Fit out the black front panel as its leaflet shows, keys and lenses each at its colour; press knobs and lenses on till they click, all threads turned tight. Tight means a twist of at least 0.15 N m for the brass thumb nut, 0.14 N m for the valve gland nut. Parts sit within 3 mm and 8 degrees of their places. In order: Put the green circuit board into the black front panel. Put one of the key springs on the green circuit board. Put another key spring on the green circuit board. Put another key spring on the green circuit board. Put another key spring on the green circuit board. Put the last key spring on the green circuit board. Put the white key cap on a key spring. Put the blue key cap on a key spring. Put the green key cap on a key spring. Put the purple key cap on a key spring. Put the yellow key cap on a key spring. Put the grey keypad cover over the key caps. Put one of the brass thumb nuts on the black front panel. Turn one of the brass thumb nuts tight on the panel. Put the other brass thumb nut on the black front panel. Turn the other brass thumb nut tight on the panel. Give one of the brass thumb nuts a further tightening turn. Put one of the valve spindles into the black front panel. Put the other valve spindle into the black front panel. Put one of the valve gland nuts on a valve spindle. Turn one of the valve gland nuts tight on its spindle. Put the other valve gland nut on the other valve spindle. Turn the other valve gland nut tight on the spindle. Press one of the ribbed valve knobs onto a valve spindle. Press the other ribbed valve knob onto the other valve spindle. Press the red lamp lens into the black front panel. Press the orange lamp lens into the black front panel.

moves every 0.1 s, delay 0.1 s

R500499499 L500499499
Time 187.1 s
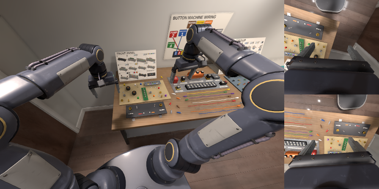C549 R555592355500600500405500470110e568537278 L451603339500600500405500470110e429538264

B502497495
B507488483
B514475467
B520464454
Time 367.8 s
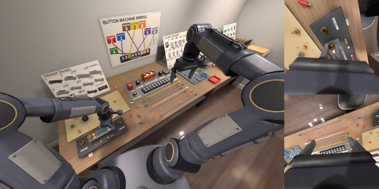C549 R555591356500600500405500470110e568537278 L446659318500600500480500402021e418544271

L500499499500554500500
L500499499500554500500
L500499499500554500500
L500499499500554500500
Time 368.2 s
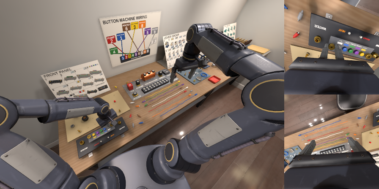C549 R555591355500600500405500470110e568537278 L446659318500600500415500447021e413546272

L500499499500555500500e484508502
L500499499500555500500
L499499499500554500500
L499499499500554500500
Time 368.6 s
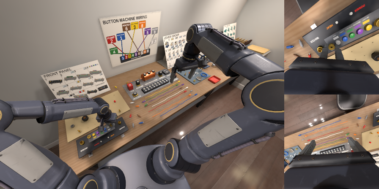C549 R555591355500600500405500470110e568537278 L446660318500600500403500525021e407550273

L499499499500554500500
L499499499500554500500e485511502
L499499499501554500500
L499499499501554500500
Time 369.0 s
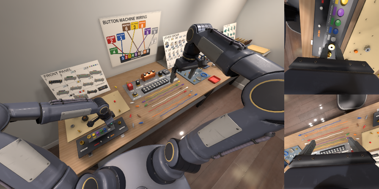C549 R555591355500600500405500470110e568537278 L446659318500600500451500587021e401554274

L499499499500555501500
L499499499500555501500e486513504
L499499499501554500500
L499499499500555500500
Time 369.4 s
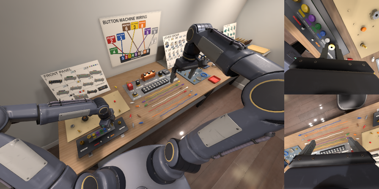C549 R555591355500600500405500470110e568537278 L446660318500600500531500595021e395559275

L499499499500554500500
L499499499501553500500
L499499499501553501500e488515503
L499499499500554500500
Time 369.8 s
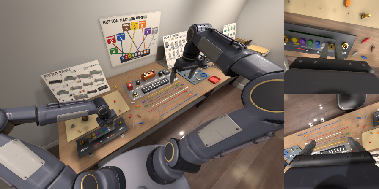C549 R555591355500600500405500470110e568537278 L446660318500600500590500543021e390565276

L499499499500551500500
L500499499500532500500
hold
hold
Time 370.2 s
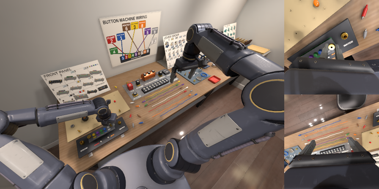C549 R555591355500600500405500470110e568537278 L446660318500600500599500486021e387569277

hold
L499499499500500500510
L499499499500500500507
hold
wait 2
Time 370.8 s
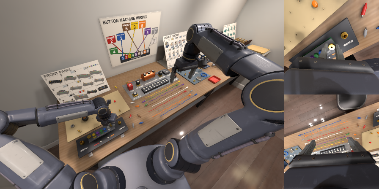C549 R555591356500600500405500470110e568537278 L446659318500600500599500486028e387569277

L501499499
L501499499501488500500
L500499499500466500500
L500499499500451500500e509488499
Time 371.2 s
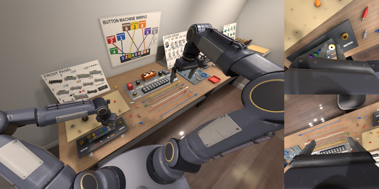C549 R555591355500600500405500470110e568537278 L446659318500600500600500508028e389567276

L500499499500446500500
L500500499500446500500
L500500499500445500500
L500499499500445500500
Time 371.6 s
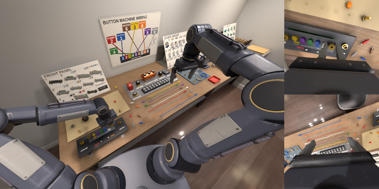C549 R555592355500600500405500470110e568537278 L446660318500600500562500578028e394561275

L500499499500446500500e511490497
L500499499500446500500
L500499499500445500500
L500499499500445500500
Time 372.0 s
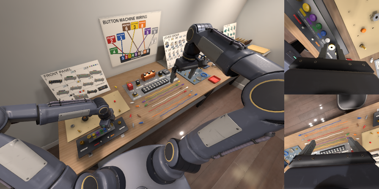C549 R555591355500600500405500470110e568537278 L446659318500600500486500599028e399555274

L500500499500446500500
L500499499500445500500e511491498
L500499499500446500500
L499500499500445500500
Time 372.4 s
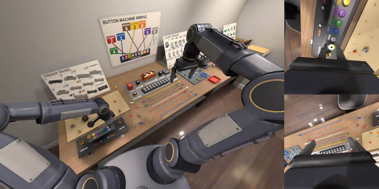C549 R555591356500600500405500470110e568537278 L446659318500600500419500558028e405551273

L500499499501445500500
L500499499500445499500
L500499499500446499500
L500500499500446500500e511494500
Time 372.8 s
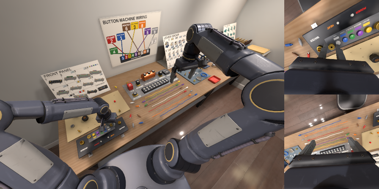C549 R555591356500600500405500470110e568537278 L446659318500600500402500480028e411547272

L500500499500446500500
L500500499500445500500
L500499499500446500500
L500499499500447500500
